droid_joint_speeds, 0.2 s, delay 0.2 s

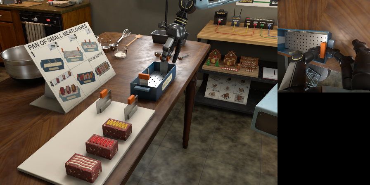R joints 67 71 77 99 128 -57 -88, 741 -137 97, 15 40 -90, 33 -88 -34, 9, tips 0 -18 175, 30 95 176, 0 14 177, -30 95 176. Torso joints 551. Camera 4 905 562, 59 -66 -46, -75 -66 0

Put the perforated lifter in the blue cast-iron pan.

[0.00, -0.01, 0.01, 0.01, 0.00, 0.00, 0.01, 1.00, 0.000, -0.009, 0.007, 0.000, 0.000, 0.000, 0.000, -0.004, -0.006, 0.000, 0.000, 0.000, 0.000]
